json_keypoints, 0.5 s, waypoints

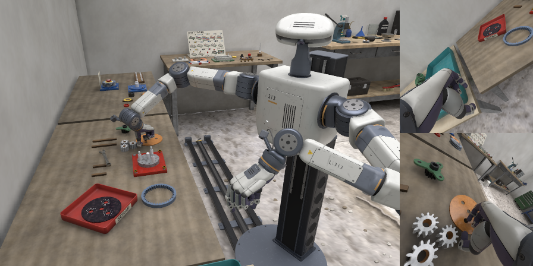R 388 -605 8, -6 -3 -100, -85 -52 7, 16, tips 17 26 107, 17 69 108, 7 44 74, -10 40 66, -21 39 60. L 497 169 163, 0 0 -100, -91 42 0, 28, tips 15 -17 124, 15 -76 125, 6 -44 74, -10 -41 66, -21 -39 59. Base. Camera 994 609 705, -56 -71 -44, -78 62 -1
{"right": {"points": [394.9, -601.2, 127.5, 403.2, -596.0, 6.6, 372.9, -614.4, 9.0], "thumb": [16.6, 25.6, 106.7], "index": [17.1, 68.5, 108.2], "middle": [6.6, 43.8, 74.4], "ring": [-9.8, 40.1, 66.2], "little": [-21.1, 39.1, 59.8]}, "left": {"points": [496.8, 169.5, 283.4, 475.0, 179.5, 163.4, 518.8, 159.4, 163.5], "thumb": [14.8, -16.8, 124.0], "index": [15.0, -76.4, 125.0], "middle": [6.3, -43.5, 74.2], "ring": [-9.6, -40.6, 65.6], "little": [-21.1, -39.3, 59.3]}, "base": [0.0, 0.0, 0.000]}

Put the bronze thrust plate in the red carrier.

{"right": {"points": [393.2, -601.6, 113.9, 401.6, -596.4, -7.0, 371.4, -614.8, -4.7], "thumb": [16.6, 25.7, 106.7], "index": [17.0, 68.4, 108.2], "middle": [6.6, 43.8, 74.5], "ring": [-10.0, 40.1, 65.7], "little": [-20.9, 39.2, 59.8]}, "left": {"points": [496.8, 169.5, 283.5, 475.0, 179.5, 163.5, 518.6, 159.4, 163.5], "index": [15.0, -76.6, 125.0], "middle": [6.3, -43.6, 74.3], "little": [-20.6, -39.3, 58.6]}, "base": [0.0, -0.1, 0.000]}
